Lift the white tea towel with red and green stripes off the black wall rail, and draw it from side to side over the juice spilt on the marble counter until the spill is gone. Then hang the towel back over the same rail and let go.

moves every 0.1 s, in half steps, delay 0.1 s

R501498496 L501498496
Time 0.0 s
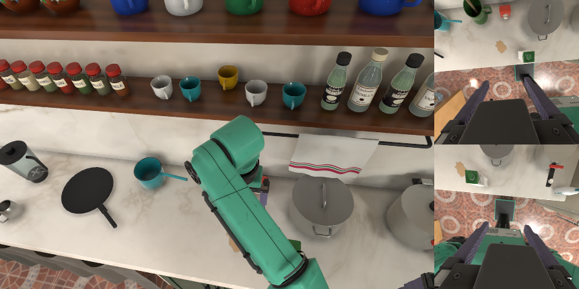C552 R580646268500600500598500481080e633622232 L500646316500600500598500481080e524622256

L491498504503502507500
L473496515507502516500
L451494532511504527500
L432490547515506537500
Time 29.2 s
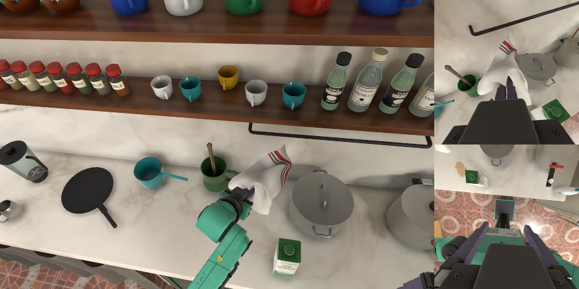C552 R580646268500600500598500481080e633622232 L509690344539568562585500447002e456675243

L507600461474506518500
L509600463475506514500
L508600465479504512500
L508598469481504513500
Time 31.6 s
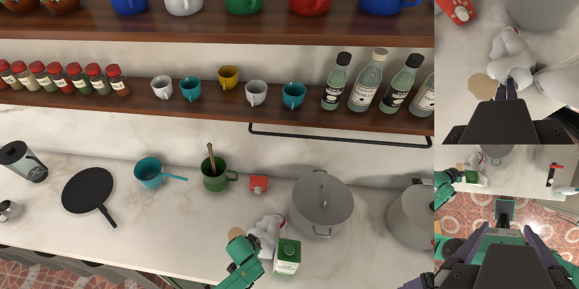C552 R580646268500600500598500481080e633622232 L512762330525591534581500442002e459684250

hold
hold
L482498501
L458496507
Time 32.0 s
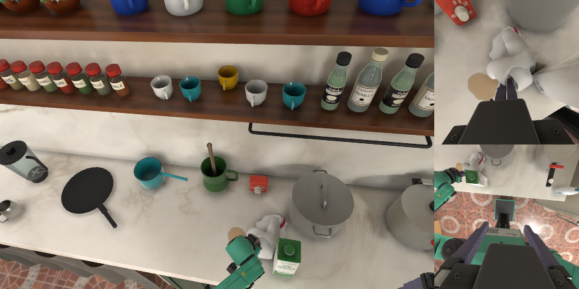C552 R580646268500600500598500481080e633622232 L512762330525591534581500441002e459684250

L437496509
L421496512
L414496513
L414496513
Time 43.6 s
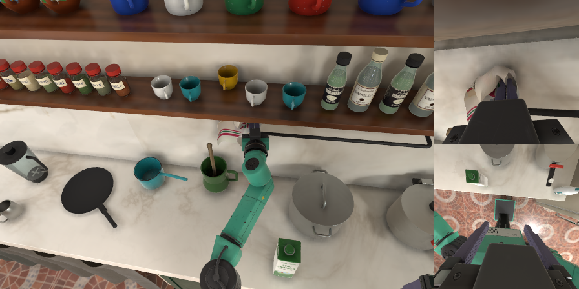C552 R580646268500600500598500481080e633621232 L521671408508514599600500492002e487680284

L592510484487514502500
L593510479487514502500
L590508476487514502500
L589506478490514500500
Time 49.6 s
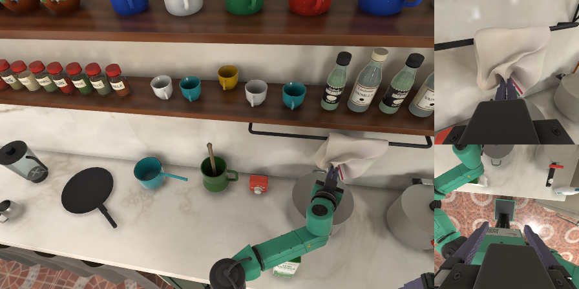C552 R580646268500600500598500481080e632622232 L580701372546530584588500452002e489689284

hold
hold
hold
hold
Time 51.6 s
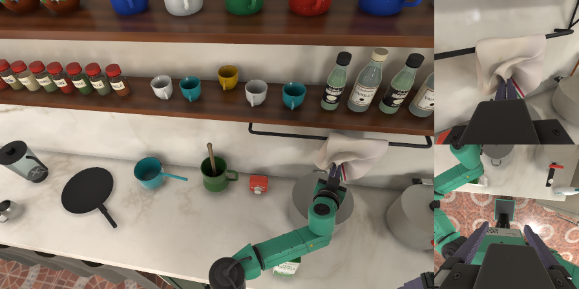C552 R580646268500600500598500481080e632622232 L581693369546528584588500452002e489686284

L519412485511500494500
L521410498516500493500
L526410513520500489500
L528414525521500488500e536488517
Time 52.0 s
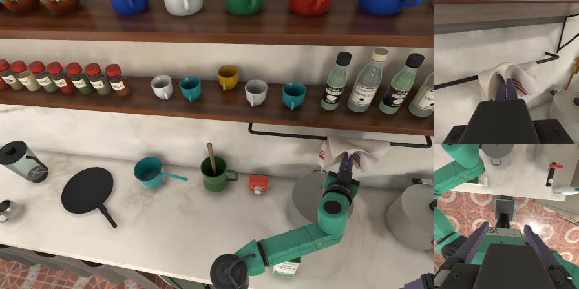C552 R580646268500600500598500481080e632622232 L585676369547518586588500452002e491683286

L530422534520500489500
L531434540518500491500
L530458548511500494500
L525488551502500498500
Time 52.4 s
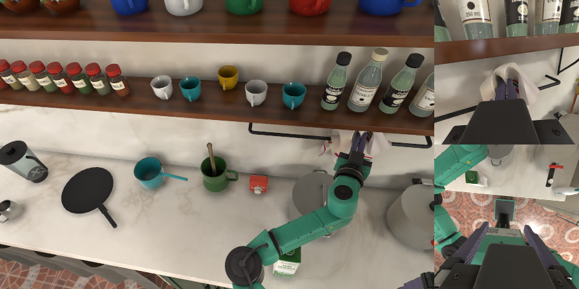C552 R580646268500600500598500481080e632622232 L592661378548503588588500452002e500681289

L519524540491500506500
L512550523479500512500
L503562496475500514500e502476500
L497562473475500512500
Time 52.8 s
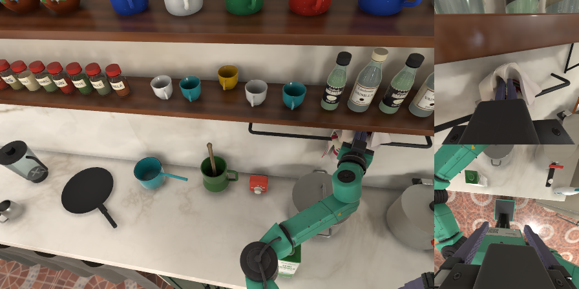C552 R581646268500600500598500481080e632621232 L596669385547517586588500452002e509677291

L491548452482500509500
L489538439489500506500
L489544447493500505500
L495556462493500503500
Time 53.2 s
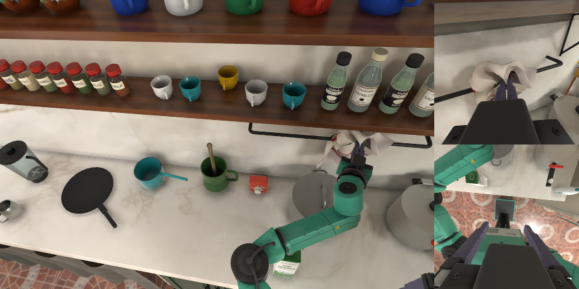C552 R580646268500600500598500481080e633621232 L594677375546526585588500452002e503677290

L499564482493500503500
L501566496
L502556498498500502500e498518498
L501542496e498512498
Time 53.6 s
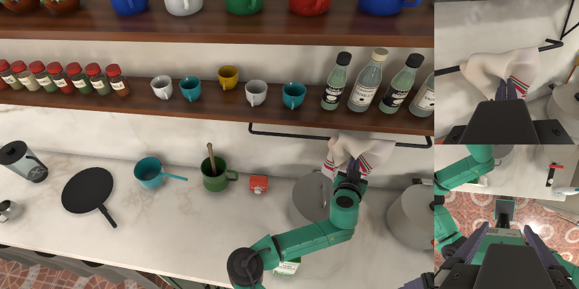C552 R581646268500600500598500481080e632622232 L593692372546530584588500452002e500684289

L499520494e498510498
L499504494500502500500
hold
L498498498
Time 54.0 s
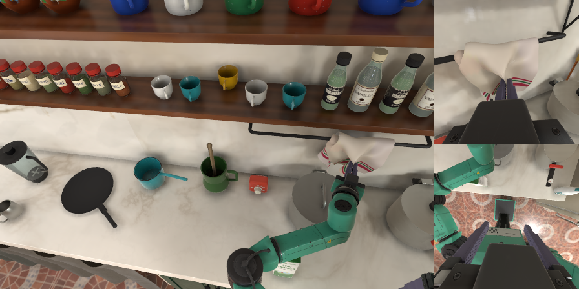C552 R580646268500600500598500481080e632622232 L593696372546531583587500452002e500685289

hold
hold
hold
hold
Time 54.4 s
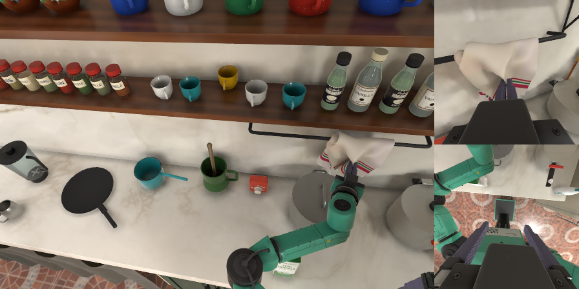C552 R581646268500600500598500481080e632622232 L593696372546531583587500452002e500685289

hold
hold
hold
hold
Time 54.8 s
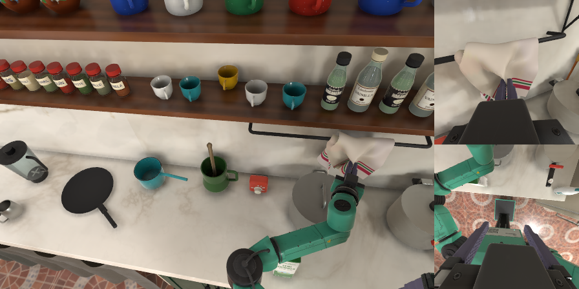C552 R580646268500600500598500481080e632622232 L593696372546531583588500452002e500685289

hold
hold
L501498496
hold
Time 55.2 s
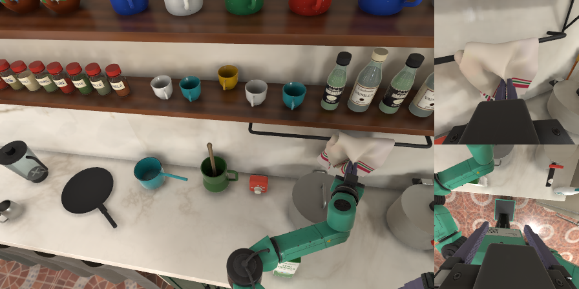C552 R581646268500600500598500481080e632622232 L593696372546531583588500452002e500685289

hold
hold
hold
hold
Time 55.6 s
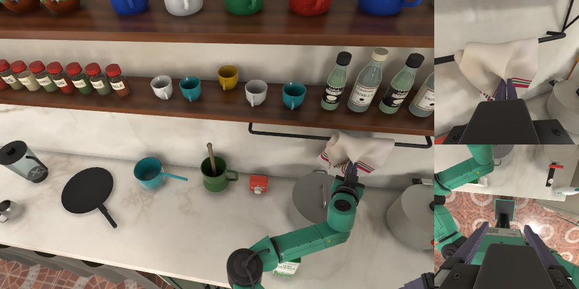C552 R581646268500600500598500481080e632622232 L593696372546531583588500452002e500685289

hold
hold
hold
hold
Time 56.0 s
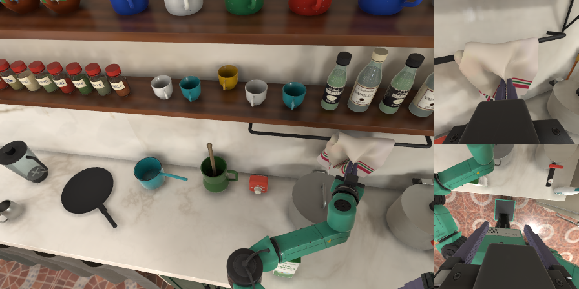C552 R581646268500600500598500481080e632622232 L593696372546531583588500452002e500685289

hold
hold
hold
hold
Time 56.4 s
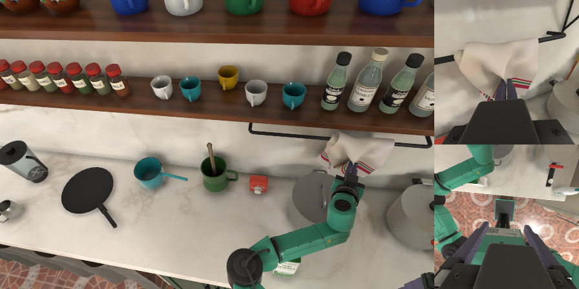C552 R581646268500600500598500481080e632622232 L593696372546531583588500452002e500685289

hold
hold
hold
hold
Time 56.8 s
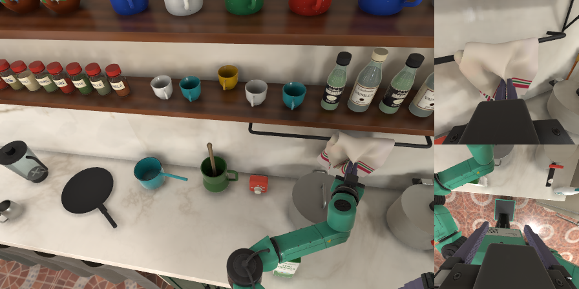C552 R581646268500600500598500481080e632622232 L593696372546531583588500452002e500685289

hold
hold
hold
L499498496500500500540
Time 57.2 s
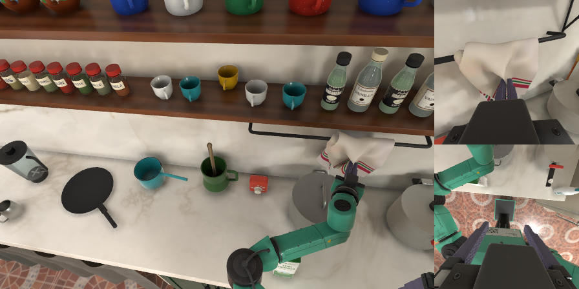C552 R581646268500600500598500481080e632622232 L593696372546531583588500452002e500685289

L499496494500500500540
L497496493500500500540
L496496491500500500540
L491492482500498500539
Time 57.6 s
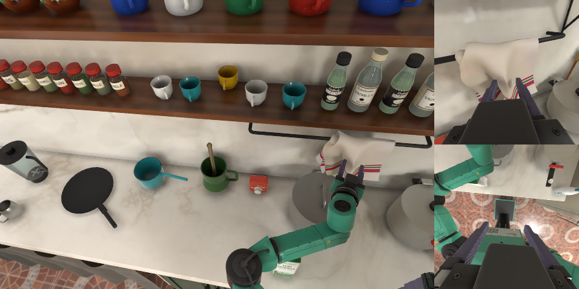C552 R581646268500600500598500481080e632622232 L593695371546531583587500452042e499685289

L487488471
L480484464500500500500
L473482458
L462478454498500502500
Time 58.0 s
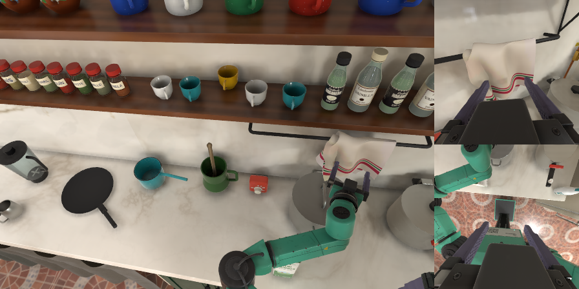C552 R581646268500600500598500481080e632622232 L588692364546531583588500452080e493684287

L452474451
L453474449498500502500
L456476453498500502500e456480474
L466482463498500502500
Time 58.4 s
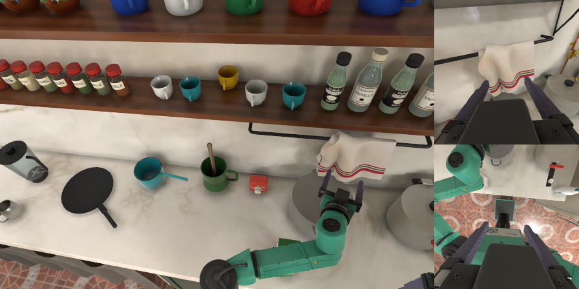C552 R580646268500600500598500481080e632622232 L579688355545532583588500452080e484683282

L478488476498500502500
L490492488498500502500
hold
hold
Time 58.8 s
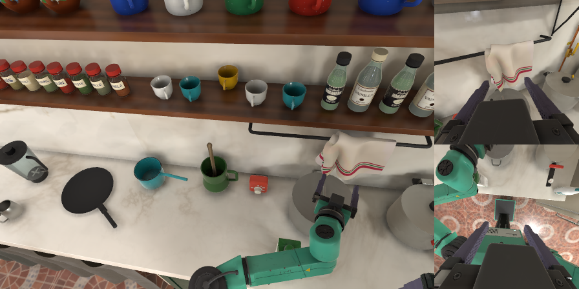C552 R580646268500600500598500481080e633621232 L574686350545534582588500452080e479680279

hold
hold
hold
L499498496
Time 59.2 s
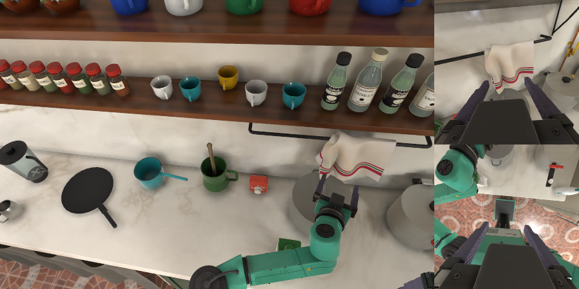C552 R580646268500600500598500481080e633621232 L575686351545534582588500452080e479680279

L497498495
hold
hold
hold
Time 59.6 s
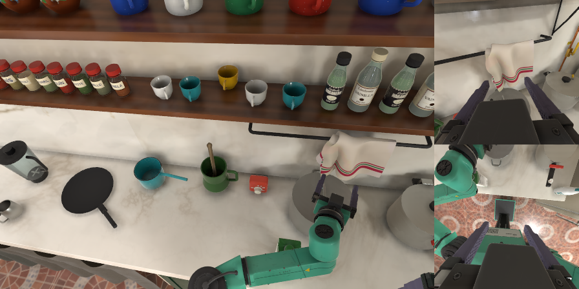C552 R580646268500600500598500481080e633621232 L574686350545534582588500452080e478680278

hold
hold
hold
hold
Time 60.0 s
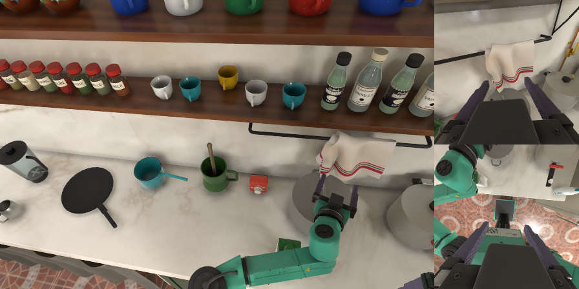C552 R580646268500600500598500481080e633621232 L574686350545534582588500452080e478680278

hold
hold
hold
hold
